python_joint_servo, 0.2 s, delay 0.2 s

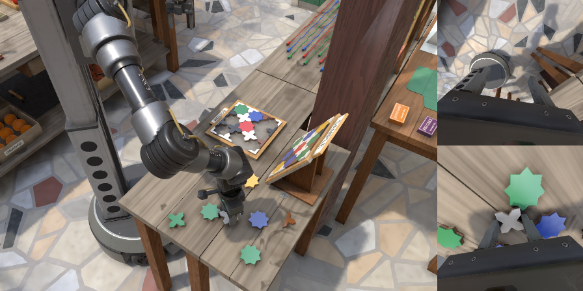R joints 39 66 -84 87 -48 -16 94, 347 -518 819, -1 0 -100, -17 99 0, 47. L joints 79 64 -111 131 -68 -23 45, 319 379 983, 0 0 -100, 95 -30 0, 80. Torso joints 915. Base. Camera 192 -1136 1879, 13 65 -75, 98 -19 0
right.servo_j([0.689, 1.147, -1.458, 1.511, -0.839, -0.282, 1.635])
right.gripper.move(0.047)
left.servo_j([1.380, 1.124, -1.942, 2.288, -1.195, -0.406, 0.792])
left.gripper.move(0.080)
torso.move(0.915)
base.move(0.000, 0.000, 0.000)

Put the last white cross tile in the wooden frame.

right.servo_j([0.712, 1.169, -1.443, 1.570, -0.886, -0.299, 1.673])
right.gripper.move(0.036)
left.servo_j([1.380, 1.125, -1.942, 2.287, -1.194, -0.406, 0.791])
